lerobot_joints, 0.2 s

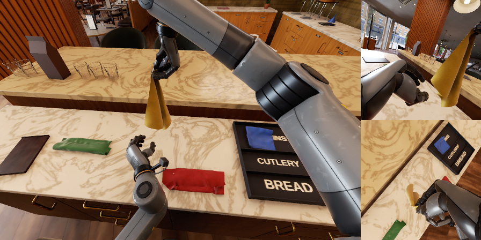R joints 95 16 -50 63 87 -105 156, 607 141 394, -1 71 -71, 1 -71 -71, 0, tips 16 42 124, 24 50 125, 6 47 124, -13 48 121. L joints -27 14 -38 123 -78 -62 138, 452 173 171, 88 -12 -46, -26 -93 -27, 26, tips 17 -26 124, 25 -68 125, 6 -68 125, -14 -68 121. Torso joints 807. Base. Head 6 46. Camera 131 8 644, 69 7 -72, 10 -100 0
{"right_j1.pos": 95.0, "right_j2.pos": 15.8, "right_j3.pos": -50.3, "right_j4.pos": 63.2, "right_j5.pos": 87.1, "right_j6.pos": -104.7, "right_j7.pos": 156.1, "right_grip.pos": 0, "right_thumb_x.pos": 15.9, "right_thumb_y.pos": 41.7, "right_thumb_z.pos": 123.9, "right_index_x.pos": 23.7, "right_index_y.pos": 50.2, "right_index_z.pos": 124.8, "right_middle_x.pos": 5.6, "right_middle_y.pos": 46.5, "right_middle_z.pos": 124.3, "right_ring_x.pos": -12.6, "right_ring_y.pos": 47.7, "right_ring_z.pos": 120.5, "left_j1.pos": -26.8, "left_j2.pos": 13.7, "left_j3.pos": -37.6, "left_j4.pos": 123.4, "left_j5.pos": -78.0, "left_j6.pos": -61.5, "left_j7.pos": 138.4, "left_grip.pos": 27, "left_thumb_x.pos": 17.0, "left_thumb_y.pos": -25.6, "left_thumb_z.pos": 123.8, "left_index_x.pos": 25.4, "left_index_y.pos": -68.1, "left_index_z.pos": 124.5, "left_middle_x.pos": 5.6, "left_middle_y.pos": -68.0, "left_middle_z.pos": 124.6, "left_ring_x.pos": -14.5, "left_ring_y.pos": -68.2, "left_ring_z.pos": 121.1, "t1.pos": 807.4, "forward.pos": 0.0, "left.pos": 0.0, "turn_left.pos": 0.0, "pan.pos": 5.6, "tilt.pos": 45.8}

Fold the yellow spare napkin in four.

{"right_j1.pos": 94.4, "right_j2.pos": 16.7, "right_j3.pos": -49.9, "right_j4.pos": 63.6, "right_j5.pos": 87.5, "right_j6.pos": -105.4, "right_j7.pos": 154.7, "right_grip.pos": 0, "right_thumb_x.pos": 20.6, "right_thumb_y.pos": 72.3, "right_thumb_z.pos": 109.1, "right_index_x.pos": 21.8, "right_index_y.pos": 31.2, "right_index_z.pos": 116.1, "right_middle_x.pos": 5.6, "right_middle_y.pos": 38.9, "right_middle_z.pos": 120.0, "right_ring_x.pos": -12.1, "right_ring_y.pos": 47.7, "right_ring_z.pos": 120.5, "left_j1.pos": -28.5, "left_j2.pos": 18.6, "left_j3.pos": -36.1, "left_j4.pos": 125.8, "left_j5.pos": -75.8, "left_j6.pos": -56.4, "left_j7.pos": 139.9, "left_grip.pos": 27, "left_thumb_x.pos": 17.1, "left_thumb_y.pos": -25.1, "left_thumb_z.pos": 123.9, "left_index_x.pos": 25.6, "left_index_y.pos": -68.0, "left_index_z.pos": 124.5, "left_middle_x.pos": 5.6, "left_middle_y.pos": -67.9, "left_middle_z.pos": 124.6, "left_ring_x.pos": -14.7, "left_ring_y.pos": -68.1, "left_ring_z.pos": 121.1, "t1.pos": 807.4, "forward.pos": 0.0, "left.pos": 0.0, "turn_left.pos": 0.0, "pan.pos": 5.6, "tilt.pos": 45.8}
